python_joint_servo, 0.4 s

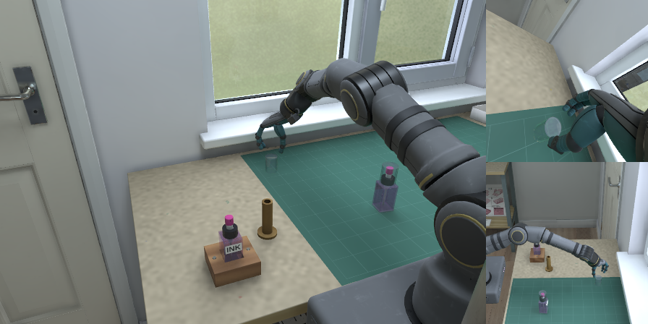R joints -5 60 -23 52 57 52 -68, 676 19 76, -1 0 -100, 80 60 -1, 48, tips 13 9 104, 20 69 105, 5 70 105. Torso joints 461. Base. Camera -165 405 518, 83 -30 -47, -35 -94 -3
arm.servo_j([-0.088, 1.047, -0.401, 0.913, 0.993, 0.906, -1.194])
arm.gripper.move(0.048)
arm.move_thumb(0.013, 0.009, 0.104)
arm.move_index(0.020, 0.069, 0.105)
arm.move_middle(0.005, 0.070, 0.105)
torso.move(0.461)
base.move(0.000, 0.000, 0.000)

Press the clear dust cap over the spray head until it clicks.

arm.servo_j([-0.076, 1.079, -0.374, 0.932, 1.011, 0.862, -1.239])
arm.gripper.move(0.044)
arm.move_thumb(0.013, 0.013, 0.104)
arm.move_index(0.020, 0.066, 0.105)
arm.move_middle(0.005, 0.067, 0.105)
